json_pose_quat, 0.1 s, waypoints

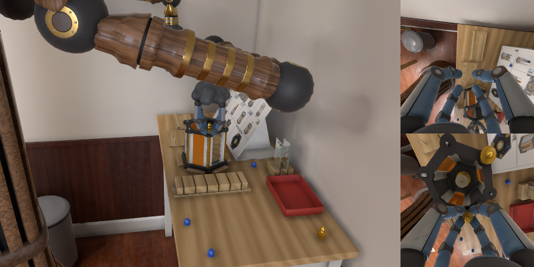R 575 -51 181, 0 1 -100, 5 -100 -1, 20, tips 0 -19 178, 20 0 178, 0 20 178, -19 0 179. L 677 347 301, 0 -1 -100, 92 40 0, 39, tips 0 29 179, 29 0 179, 0 -29 179, -29 0 178. Camera -122 -893 694, 55 71 -44, 80 -60 3
{"right": {"position": [0.575, -0.051, 0.181], "rotation": [0.006, -1.000, -0.024, 0.000], "gripper": 0.020, "thumb": [0.000, -0.019, 0.178], "index": [0.020, 0.000, 0.178], "middle": [0.000, 0.020, 0.178], "ring": [-0.019, 0.000, 0.179]}, "left": {"position": [0.677, 0.347, 0.301], "rotation": [0.003, 0.548, 0.837, -0.001], "gripper": 0.039, "thumb": [0.000, 0.029, 0.179], "index": [0.029, 0.000, 0.179], "middle": [0.000, -0.029, 0.179], "ring": [-0.029, 0.000, 0.178]}}

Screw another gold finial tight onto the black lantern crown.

{"right": {"position": [0.575, -0.051, 0.180], "rotation": [0.003, -0.995, -0.096, -0.002], "gripper": 0.023, "thumb": [0.000, -0.022, 0.178], "index": [0.023, 0.000, 0.178], "middle": [0.000, 0.021, 0.178], "ring": [-0.020, 0.000, 0.179]}, "left": {"position": [0.677, 0.347, 0.300], "thumb": [0.000, 0.030, 0.178], "index": [0.030, -0.001, 0.178], "middle": [-0.001, -0.029, 0.178], "ring": [-0.030, 0.000, 0.178]}}
